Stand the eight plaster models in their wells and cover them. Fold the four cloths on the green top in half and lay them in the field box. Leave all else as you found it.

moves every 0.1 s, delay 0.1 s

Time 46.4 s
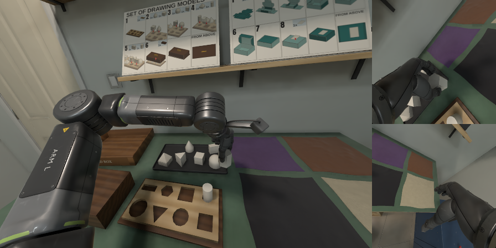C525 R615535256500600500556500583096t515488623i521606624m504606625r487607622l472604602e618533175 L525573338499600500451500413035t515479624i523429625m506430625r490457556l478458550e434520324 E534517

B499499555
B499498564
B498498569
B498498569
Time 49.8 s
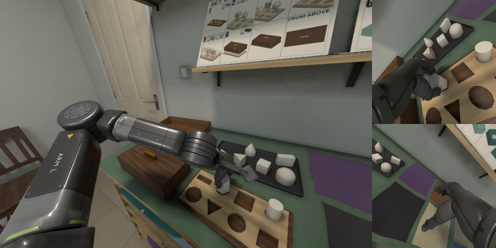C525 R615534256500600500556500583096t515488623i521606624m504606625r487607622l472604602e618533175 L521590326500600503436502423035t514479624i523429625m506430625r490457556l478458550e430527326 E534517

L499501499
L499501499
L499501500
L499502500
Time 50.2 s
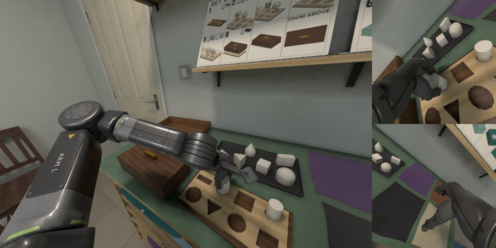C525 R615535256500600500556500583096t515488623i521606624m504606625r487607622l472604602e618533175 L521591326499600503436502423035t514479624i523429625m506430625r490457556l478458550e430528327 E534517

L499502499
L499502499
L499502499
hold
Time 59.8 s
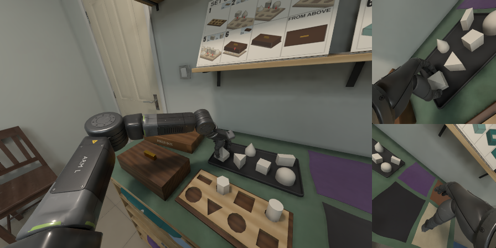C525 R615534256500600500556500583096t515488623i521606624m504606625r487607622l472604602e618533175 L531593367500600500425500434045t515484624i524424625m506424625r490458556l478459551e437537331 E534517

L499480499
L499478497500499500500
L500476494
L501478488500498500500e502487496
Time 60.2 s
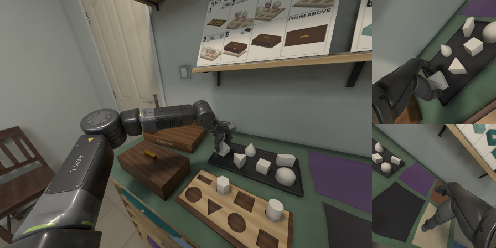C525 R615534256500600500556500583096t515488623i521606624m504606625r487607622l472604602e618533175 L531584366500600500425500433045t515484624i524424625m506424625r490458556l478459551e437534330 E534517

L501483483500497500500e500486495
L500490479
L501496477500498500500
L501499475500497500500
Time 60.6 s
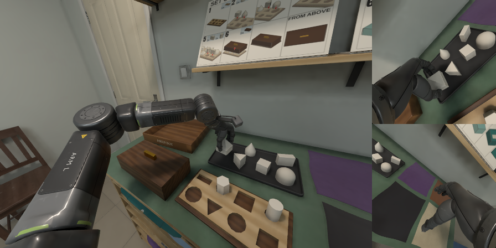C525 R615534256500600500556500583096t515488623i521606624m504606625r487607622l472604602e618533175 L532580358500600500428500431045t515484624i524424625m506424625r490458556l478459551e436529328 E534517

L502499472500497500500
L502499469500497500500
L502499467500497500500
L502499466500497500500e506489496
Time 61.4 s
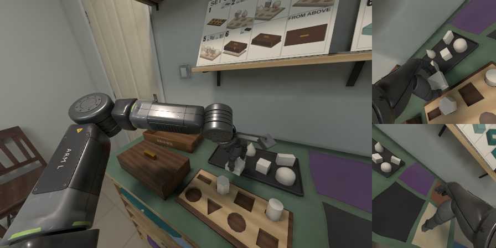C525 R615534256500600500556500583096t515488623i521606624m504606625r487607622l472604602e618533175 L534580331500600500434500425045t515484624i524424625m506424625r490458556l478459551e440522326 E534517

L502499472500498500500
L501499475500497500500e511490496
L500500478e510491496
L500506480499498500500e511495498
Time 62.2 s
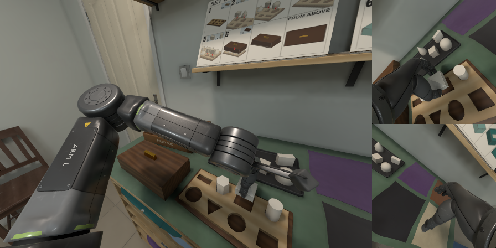C525 R615534256500600500556500583096t515488623i521606624m504606625r487607622l472604602e618533175 L536587315500600500439500421045t515484624i524424625m506424625r490458556l478459551e449519325 E534517

L499515499
L499513500
L499511500
L498507499
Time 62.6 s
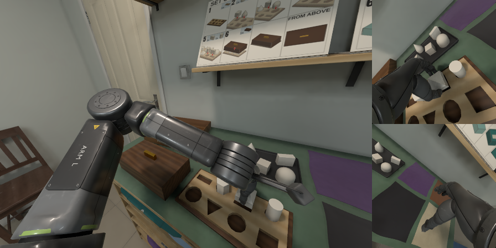C525 R615534256500600500556500583096t515488623i521606624m504606625r487607622l472604602e618533175 L536593314500600500438500421045t515484624i524424625m506424625r490458556l478459551e452522326 E534517

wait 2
L499498500
hold
L498499500
L497500501499499499500
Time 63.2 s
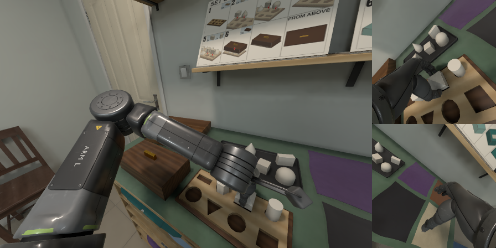C525 R615534256500600500556500583096t515488623i521606624m504606625r487607622l472604602e618533175 L536594314500600500438500421045t515484624i524424625m506424625r490458556l478459551e452523327 E534517

L498501501
L498501500
L499501499
L499501499
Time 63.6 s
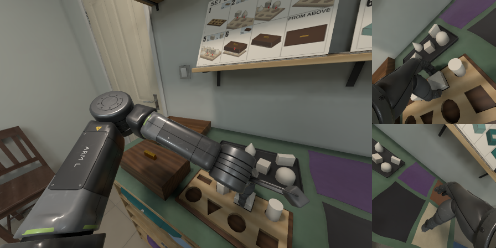C525 R615534256500600500556500583096t515488623i521606624m504606625r487607622l472604602e618533175 L536595315500600499439500421045t515484624i524424625m506424625r490458556l478459551e451523327 E534517

L499501500
L499502500
L499502500
L499501500
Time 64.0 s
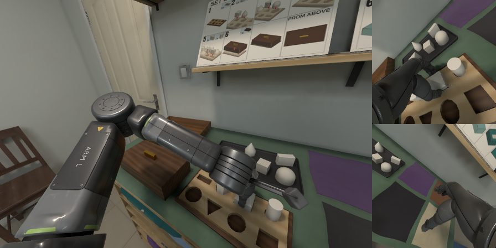C525 R615534256500600500556500583096t515488623i521606624m504606625r487607622l472604602e618533175 L536596315500600499439500421045t515484624i524424625m506424625r490458556l478459551e452524327 E534517

L498501499
L498502499
L499502500
L499501500
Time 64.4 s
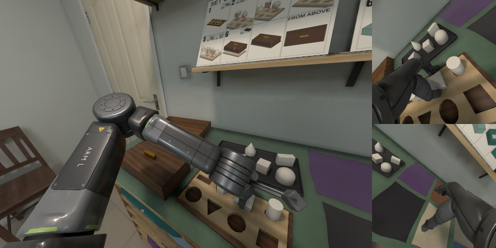C525 R615534256500600500556500583096t515488623i521606624m504606625r487607622l472604602e618533175 L536597315500600499439500421045t515484624i524424625m506424625r490458556l478459551e452525328 E534517

L499500500
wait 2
L498500500t500491499i500505499m500504499
Lt500501500i500501500m500501500
Li500499500m500499500
Lt500501500i500498500m500498500
Lt500501500i500497500m500497500
Lt500502500i500497500m500497500
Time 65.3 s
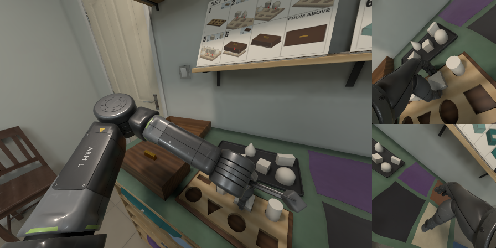C525 R615534256500600500556500583096t515488623i521606624m504606625r487607622l472604602e618533175 L536598315500600499439500421050t515486624i524421625m506421625r490458556l478459551e452525328 E534517

Lt500506500i500494500m500494500r500501503l500501502
Lt500507500l500502505
Lt500505500r500503505
Lt500501500r500501506
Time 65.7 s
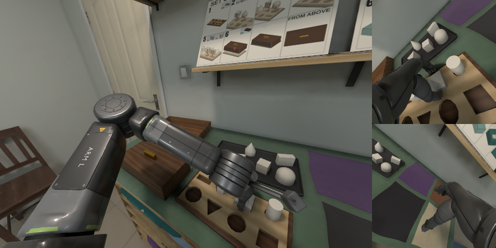C525 R615534256500600500556500583096t515488623i521606624m504606625r487607622l472604602e618533175 L536598315500600499439500421061t514492624i524416625m507416625r490460560l478461555e452525328 E534517

Ll501500502
Ll501500502
Lr500500502
Lr500500502l500500502
L499495499e499494498
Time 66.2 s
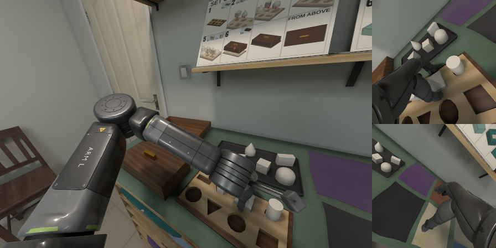C525 R615534256500600500556500583096t515488623i521606624m504606625r487607622l472604602e618533175 L536598315500600499439500421061t514492624i524416625m507416625r490460565l479461558e452525328 E534517

L499488499
L499481500
L499477500
L499474500
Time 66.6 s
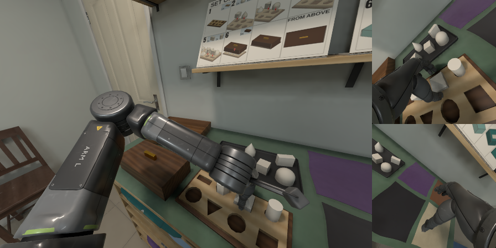C525 R615535256500600500556500583096t515488623i521606624m504606625r487607622l472604602e618533175 L536593315500600500439500421061t514492624i524416625m507416625r490460566l478461559e450522326 E534517

L499474500
L500480501
L503489502
L509495504e509496497
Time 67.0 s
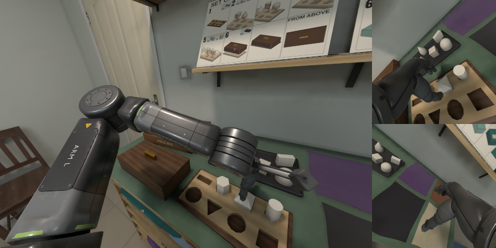C525 R615535256500600500556500583096t515488623i521606624m504606625r487607622l472604602e618533175 L536583315501600499439500421061t514492624i524416625m507416625r490460566l478461559e449519325 E534517

L515497506
L521497509
L526498511
L531499513501501500500
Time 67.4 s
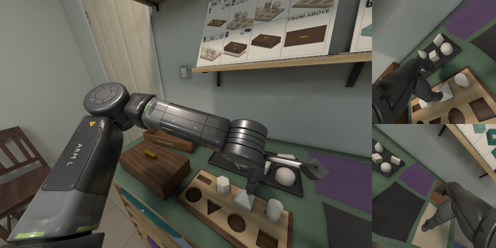C525 R615535256500600500556500583096t515488623i521606624m504606625r487607622l472604602e618533175 L544582318500600499439500421061t514492624i524416625m507416625r490460566l478461559e456519324 E534517

L535498515
L538498516e532504496
L540499517e534505494
L539499517
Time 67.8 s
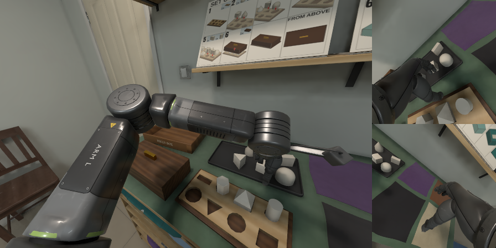C525 R615535256500600500556500583096t515488623i521606624m504606625r487607622l472604602e618533175 L560582325500600500438500421061t514492624i524416625m507416625r490460566l478461559e470521323 E534517

L537499516
L534498515
L530499513500501500500
L521499509
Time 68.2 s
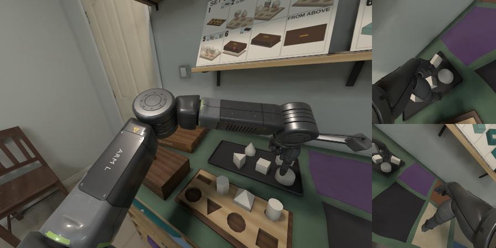C525 R615534256500600500556500583096t515488623i521606624m504606625r487607622l472604602e618533175 L576582332499600500438499421061t514492624i524416625m507416625r490460566l478461559e483526320 E534517

L509499504
hold
hold
hold
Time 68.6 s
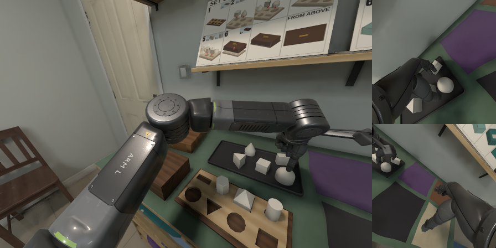C525 R615534256500600500556500583096t515488623i521606624m504606625r487607622l472604602e618533175 L580582334499600500438499422061t514492624i524416625m507416625r490460566l478461559e486527319 E534517

hold
L499503500t501502500i500497500m500497500
L499508500500499499500t501504500i500495500m500495500
L499512500e501502500
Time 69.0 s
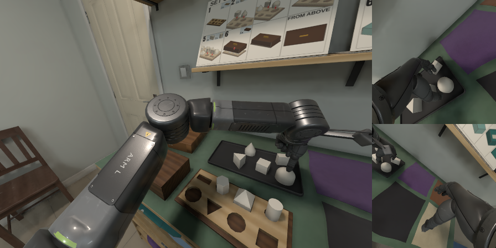C525 R615534256500600500556500583096t515488623i521606624m504606625r487607622l472604602e618533175 L580583334500600500438500422063t515492624i524414625m507414625r490460566l478461559e486528320 E534517

L499514500t500503500
L499516500
L499519500
L499517500
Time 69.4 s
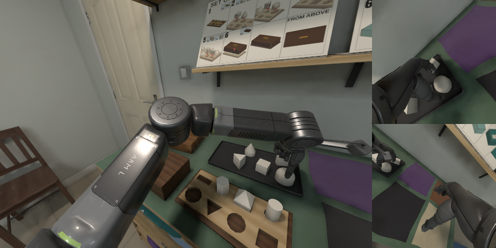C525 R615535256500600500556500583096t515488623i521606624m504606625r487607622l472604602e618533175 L581590334500600500438500421070t515496624i524411625m507411625r490460566l478461559e487530320 E534517

L499516500
L498513500
L498510499
L499504499
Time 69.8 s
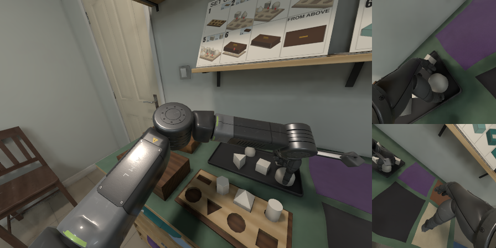C525 R615535256500600500556500583096t515488623i521606624m504606625r487607622l472604602e618533175 L581597334500600500438500421070t515496624i524411625m507411625r490460566l478461559e487533321 E534517

hold
L499499500
hold
Lt500497500i500503500m500503500
Lt500495500i500505500m500505500
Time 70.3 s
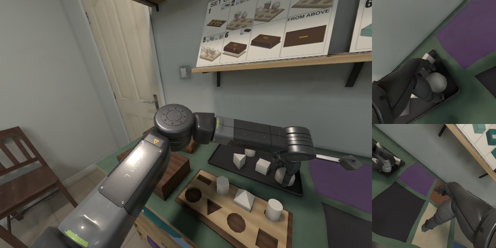C525 R615535256500600500556500583096t515488623i521606624m504606625r487607622l472604602e618533175 L581598334500600500438500421069t515495624i524411625m507411625r490460566l478461559e487534321 E534517

Lt500495500
Lt500495500i500505500m500505500
Lt500496500i500505500m500505500
Lt500496500i500505500m500505500
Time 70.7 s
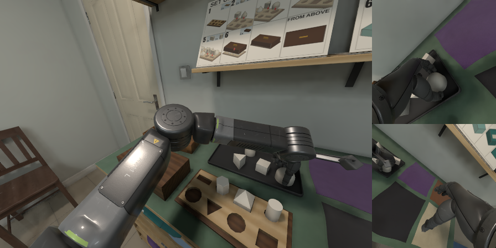C525 R615535256500600500556500583096t515488623i521606624m504606625r487607622l472604602e618533175 L581598334500600500438500421057t515489624i524418625m507418625r490460566l478461559e487534321 E534517

Lt500496500i500505500m500505500
Lt500496500i500505500m500505500
Lt500501500i500505500m499500500
Lt500497500i500501500m500501500
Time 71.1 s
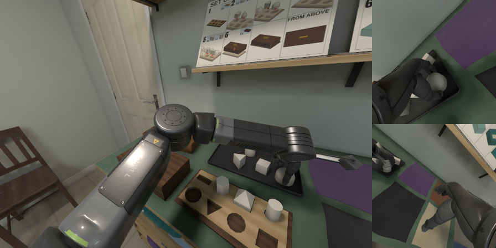C525 R615535256500600500556500583096t515488623i521606624m504606625r487607622l472604602e618533175 L581598334500600500438500421051t515488625i524423626m506421625r490460566l478461559e487534321 E534517

Lt500490499i499503499m500504499r500499498l501500499
Lt501482498i499506499m500508498r500500497l501499497
Lt501482498i499508499m500508498
Lt501482497i499509499m500510498r500500497
Li499510499r500500497l501500498
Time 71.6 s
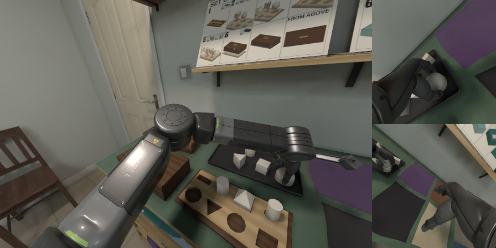C525 R615535256500600500556500583096t515488623i521606624m504606625r487607622l472604602e618533175 L581598334500600500438500421049t515486624i524423625m506422625r490460563l479460556e487534321 E534517

Lt501482497l500500498
Lr500500497l500500498
hold
Lr500499497l500499498
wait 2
L498493500r500499498l500499498
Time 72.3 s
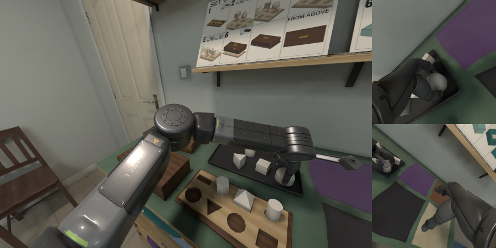C525 R615535256500600500556500583096t515488623i521606624m504606625r487607622l472604602e618533175 L581598334500600500438500421049t515486624i524423625m506422625r490459558l478459553e487534321 E534517

L498487500
L499483500
L499483500r500499499e501490496
L498482499e500490496
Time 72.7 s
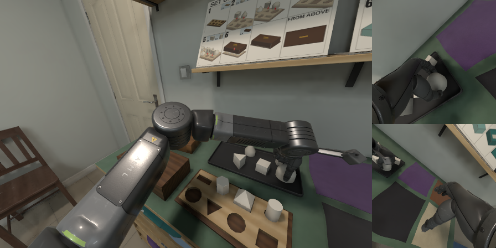C525 R615535256500600500556500583096t515488623i521606624m504606625r487607622l472604602e618533175 L581593334500600500438500421049t515486624i524423625m506422625r490458556l478458551e487531320 E534517

L498481499
L497479500
L496479500
L491478499500499500500
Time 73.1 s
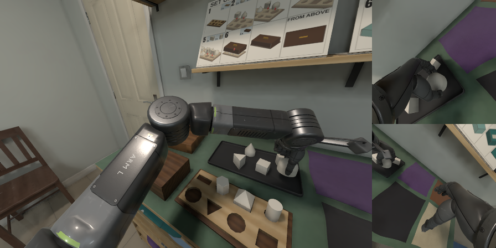C525 R615535256500600500556500583096t515488623i521606624m504606625r487607622l472604602e618533175 L580585334500600500438500421049t515486624i524423625m506422625r490458556l478458551e485527320 E534517

L486478498501498500500
L483485497
L481493497500499500500
L479497498e484494504
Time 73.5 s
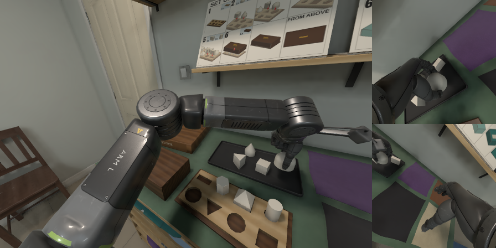C525 R615535256500600500556500583096t515488623i521606624m504606625r487607622l472604602e618533175 L574579333500600501440501420049t515486624i524423625m506422625r490458556l478458551e480524321 E534517

L477498498500499500500e482492503
L475498496500499500500
L473499496500499500500
L471498496500499500500
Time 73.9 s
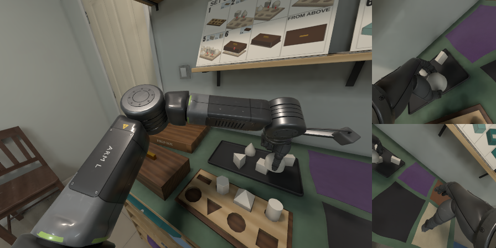C525 R615534256500600500556500583096t515488623i521606624m504606625r487607622l472604602e618533175 L564578332501600501441501419049t515486624i524423625m506422625r490458556l478458551e470520322 E534517

L468499496499499500500
L467499496499499500500
L466499496500499500500e471495502
L464499495
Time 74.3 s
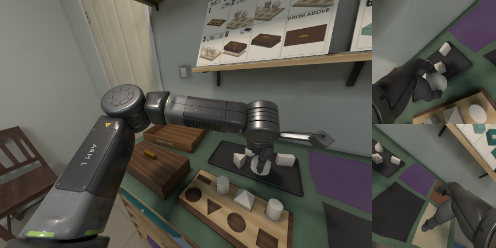C525 R615534256500600500556500583096t515488623i521606624m504606625r487607622l472604602e618533175 L550579330501600500442501418049t515486624i524423625m506422625r490458556l478458551e458519324 E534517

L463498495500499500500
L462499496500498501500
L463499496
L464499495
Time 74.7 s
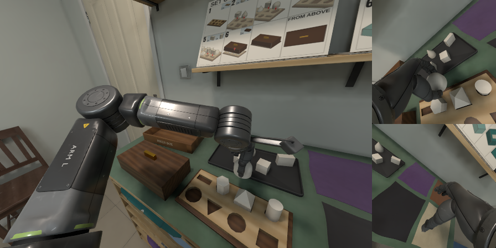C525 R615535256500600500556500583096t515488623i521606624m504606625r487607622l472604602e618533175 L535579328501600501444501417049t515486624i524423625m506422625r490458556l478458551e443520325 E534517

L464498495500499500500e466503497
L465499495e467503495
L466499496e468506495
L467499496499499501500e469508495
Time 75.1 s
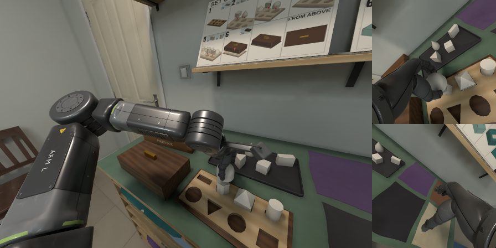C525 R615534256500600500556500583096t515488623i521606624m504606625r487607622l472604602e618533175 L520579326501600501445501417049t515486624i524423625m506422625r490458556l478458551e429522323 E534517

L469498496e470508494
L471499496500499500500e473509493
L473499496
L476499496500499500500
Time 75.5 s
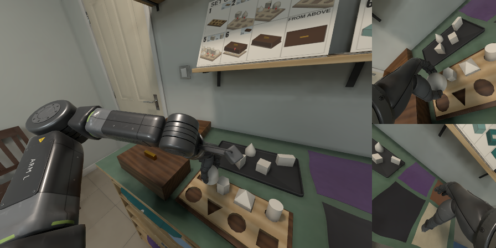C525 R615535256500600500556500583096t515488623i521606624m504606625r487607622l472604602e618533175 L508579324501600500446501416049t515486624i524423625m506422625r490458556l478458551e416526320 E534517

L478499497
L480500497500499501500
L482503498500499501500
L484509498500499500500
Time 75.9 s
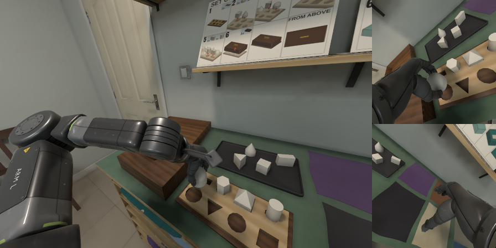C525 R615535256500600500556500583096t515488623i521606624m504606625r487607622l472604602e618533175 L499580323500600500447500415049t515486624i524423625m506422625r490458556l478458551e408531318 E534517

L486515498500498500500
L491517498
L496516499
L499515500
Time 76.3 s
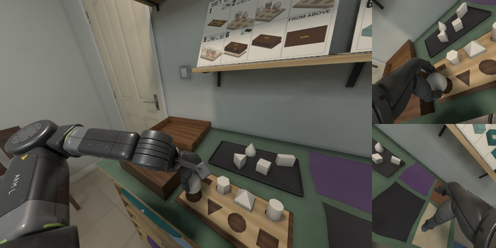C525 R615535256500600500556500583096t515488623i521606624m504606625r487607622l472604602e619533175 L495587323500600500449500414049t515486624i524423625m506422625r490458556l478458551e405536318 E534517

L500514499e500503502
L500513500e501503502
L500511500e501502502
L500507500
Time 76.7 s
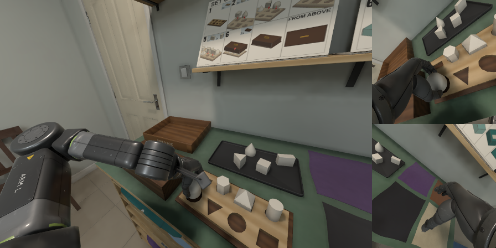C525 R615534256500600500556500583096t515488623i521606624m504606625r487607622l472604602e618533175 L495593323500600500449500414049t515486624i524423625m506422625r490458556l478458551e405537318 E534517

hold
hold
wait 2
L499498499500504500500
L499499498500507500500
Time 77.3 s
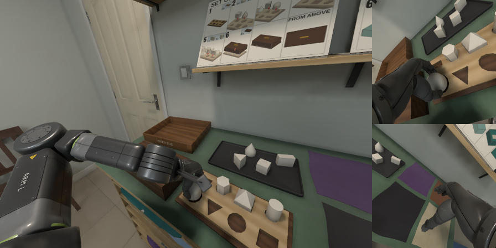C525 R615535256500600500556500583096t515488623i521606624m504606625r487607622l472604602e618533175 L496594323500600500448500415049t515486624i524423625m506422625r490458556l478458551e405538318 E534517

L499499498500510500500
L499499498500512500500
L499499499501513500500
L499500499501512500500
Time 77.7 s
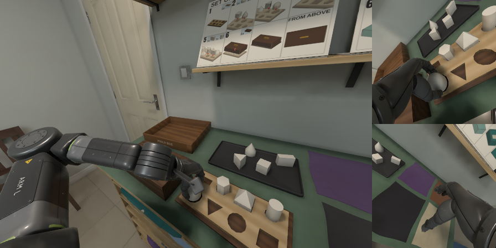C525 R615535256500600500556500583096t515488623i521606624m504606625r487607622l472604602e619533175 L496594322500600500435500424049t515486624i524423625m506422625r490458556l478458551e401542316 E534517

L499500499500510500500
L500499498500508499500
L500499499500505499500
hold
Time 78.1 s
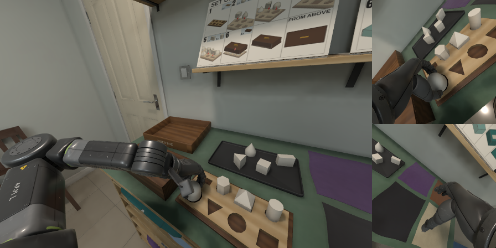C525 R615535256500600500556500583096t515488623i521606624m504606625r487607622l472604602e619533175 L496594322501600501425501434049t515486624i524423625m506422625r490458556l478458551e398544315 E534517

hold
hold
hold
L500499499500500501500
hold
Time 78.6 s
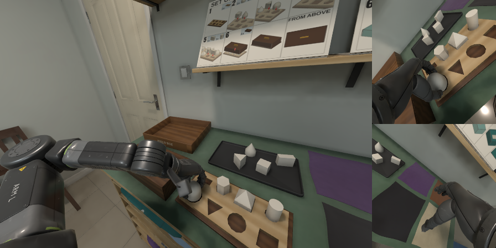C525 R615535256500600500556500583096t515488623i521606624m504606625r487607622l472604602e619533175 L496594322500600500424501435049t515486624i524423625m506422625r490458556l478458551e398544315 E534517

L500499499
L500500499
L500502499
L500502499
